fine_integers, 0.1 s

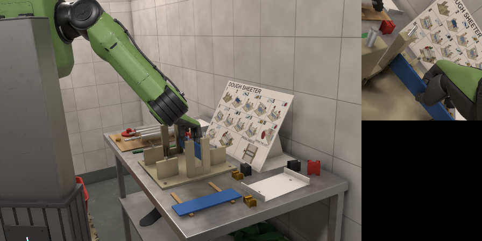R 304 -412 75, -19 -12 -98, 68 -74 -4, 2, tips 16 36 124, 21 54 125, 5 52 125, -13 48 122. Base. Camera -879 -558 533, 95 14 -28, 13 -99 -6
30360,-41209,7504,28696,11273,-3392,157,1560,3604,12438,2092,5358,12546,451,5164,12516,-1292,4760,12166,0,0,0

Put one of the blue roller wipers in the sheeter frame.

30444,-41356,7493,28706,11284,-3396,0,1579,4854,12035,2044,4467,12218,370,4997,12401,-1183,4658,12102,-1,0,-2
